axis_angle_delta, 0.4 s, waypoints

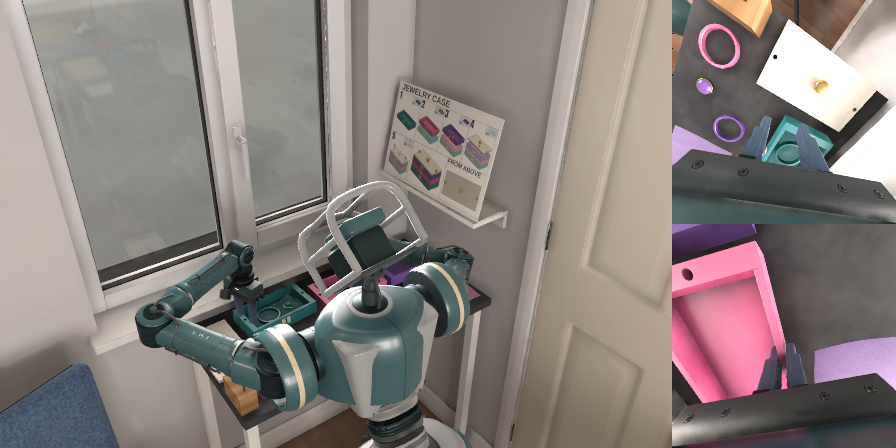R 447 -247 27, 0 0 -100, -100 -2 0, 8. L 439 134 132, 0 1 -100, 93 36 1, 37. Base. Camera -839 611 1240, 73 -44 -52, -53 -85 -2

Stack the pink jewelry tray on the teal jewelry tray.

right position: 0.0 0.0 0.0; rotation: 0.51 -0.58 -0.64 0.1; gripper: 0.0
left position: 2.2 -8.5 -2.4; rotation: 0.02 0.03 -1.00 11.1; gripper: 3.4
base: 0.0 0.0 0.0
